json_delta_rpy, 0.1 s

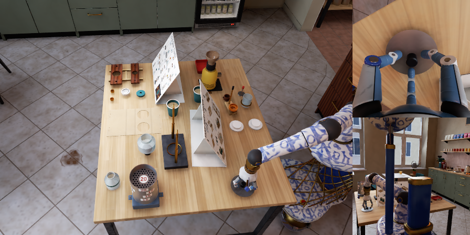R 635 178 791, 1 1 -100, 60 -80 0, 47, tips 0 -31 147, 28 16 146, -28 16 146. Base. Camera 1111 789 2106, -11 -64 -76, -99 15 2

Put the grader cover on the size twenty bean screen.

{"arm": {"grip": 0.19, "thumb": {"thumb_x": 0.0, "thumb_y": 3.4, "thumb_z": 0.0}, "index": {"index_x": -2.5, "index_y": -1.4, "index_z": 0.1}, "middle": {"middle_x": 2.5, "middle_y": -1.4, "middle_z": 0.1}}}
